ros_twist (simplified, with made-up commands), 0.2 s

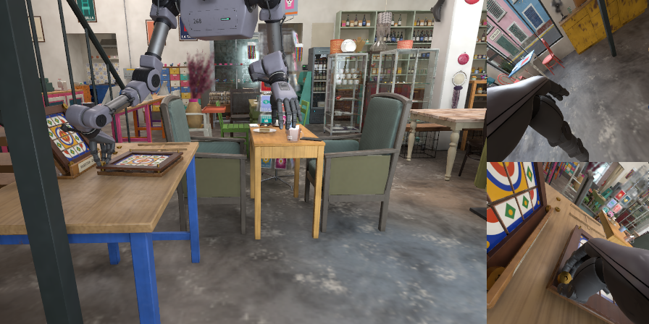R 356 -382 833, 0 0 -100, -99 -14 0, 20, tips 16 29 124, 22 64 126, 5 63 125, -12 43 56, -28 40 50. L 279 319 1005, 0 0 -100, -86 -50 0, 96, tips 15 12 123, 26 -105 124, 5 -106 125, -16 -106 122, -40 -102 103. Base. Camera 1310 544 1162, -91 -31 -27, -32 95 -1

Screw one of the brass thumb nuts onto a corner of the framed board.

right_twist: {linear: {x: -0.001, y: -0.004, z: 0.001}, angular: {x: 0.00, y: 0.03, z: -0.02}}
right_gripper: {position: 0.005}
right_thumb: {thumb_x: 0.000, thumb_y: 0.000, thumb_z: 0.000}
right_index: {index_x: 0.000, index_y: 0.005, index_z: 0.005}
right_middle: {middle_x: 0.000, middle_y: 0.000, middle_z: 0.000}
right_ring: {ring_x: 0.000, ring_y: 0.000, ring_z: 0.000}
right_little: {little_x: 0.000, little_y: 0.000, little_z: 0.000}
left_twist: {linear: {x: 0.000, y: 0.000, z: 0.000}, angular: {x: 0.00, y: 0.00, z: 0.00}}
left_gripper: {position: 0.096}
left_thumb: {thumb_x: 0.000, thumb_y: 0.000, thumb_z: 0.000}
left_index: {index_x: 0.000, index_y: 0.000, index_z: 0.000}
left_middle: {middle_x: 0.000, middle_y: 0.000, middle_z: 0.000}
left_ring: {ring_x: 0.000, ring_y: 0.000, ring_z: 0.000}
left_little: {little_x: 0.000, little_y: 0.000, little_z: 0.000}
cmd_vel: {linear: {x: 0.000, y: 0.000}, angular: {z: 0.00}}
